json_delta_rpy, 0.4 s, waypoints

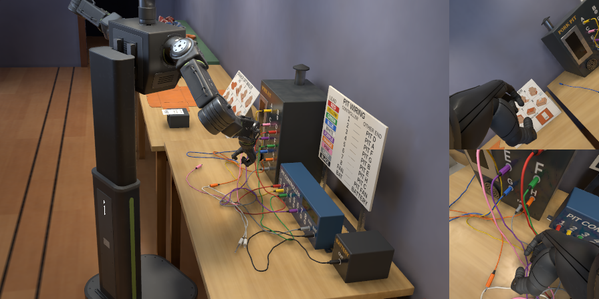R 261 -314 135, -26 56 -79, 79 -35 -51, 14, tips 14 21 90, 14 58 91, 5 37 63, -8 34 55, -18 32 50. L 400 298 353, 29 -17 -94, -82 47 -34, 13, tips 14 -22 90, 14 -58 92, 5 -37 62, -8 -34 55, -18 -33 50. Base. Camera -1005 -1518 994, 64 65 -42, 73 -68 5

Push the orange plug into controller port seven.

{"right": {"position": {"x": -3.0, "y": 40.9, "z": -16.7}, "rotation": {"roll": 4.8, "pitch": -8.8, "yaw": 27.1}, "thumb": {"thumb_x": 0.0, "thumb_y": -0.1, "thumb_z": 0.0}, "index": {"index_x": 0.0, "index_y": 0.0, "index_z": -0.1}, "middle": {"middle_x": 1.0, "middle_y": -0.1, "middle_z": -1.3}, "ring": {"ring_x": 0.0, "ring_y": 0.0, "ring_z": 0.1}, "little": {"little_x": 0.1, "little_y": 0.5, "little_z": -0.6}}, "left": {"position": {"x": -0.4, "y": -0.1, "z": 0.1}, "rotation": {"roll": -0.2, "pitch": -0.1, "yaw": -0.1}, "thumb": {"thumb_x": 0.0, "thumb_y": 0.2, "thumb_z": 0.0}, "index": {"index_x": 0.0, "index_y": 0.7, "index_z": 0.0}, "middle": {"middle_x": 0.0, "middle_y": 0.1, "middle_z": -1.2}, "ring": {"ring_x": 0.0, "ring_y": 0.0, "ring_z": -0.3}, "little": {"little_x": 0.1, "little_y": -0.1, "little_z": 0.1}}, "base": {"forward": -0.1, "left": 0.2, "turn_left": 0.0}}
